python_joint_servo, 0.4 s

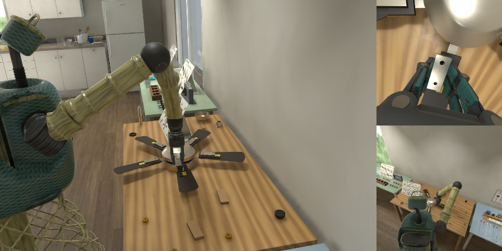R joints 128 22 24 112 -62 -37 -11, 681 -175 881, 1 0 -100, 91 -42 1, 31. Torso joints 663. Base. Camera -88 -1488 1708, 50 78 -39, 83 -55 -4
arm.servo_j([2.231, 0.387, 0.422, 1.959, -1.084, -0.651, -0.183])
arm.gripper.move(0.031)
torso.move(0.663)
base.move(0.000, 0.000, 0.000)

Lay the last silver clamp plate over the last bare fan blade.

arm.servo_j([2.228, 0.394, 0.421, 1.950, -1.082, -0.656, -0.197])
arm.gripper.move(0.021)
